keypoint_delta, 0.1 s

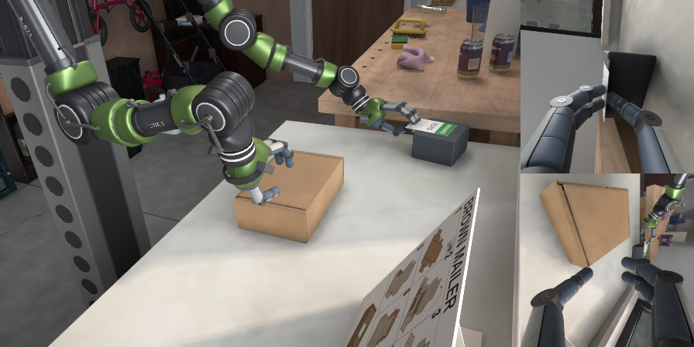R 0 431 755, 44 62 65, 35 -79 51, 40, tips 0 -29 145, 12 28 147, -12 28 146. L 380 534 1176, 78 9 -62, -6 100 6, 0, tips 0 6 146, 12 -10 147, -12 -10 147. Base. Camera 607, -4 49 87, 100 8 0

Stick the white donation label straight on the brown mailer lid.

R500500500502496502498504498t500500500i500500501m500499500 L498492502499506500499497499t500490494i500511496m500508496 B500500500
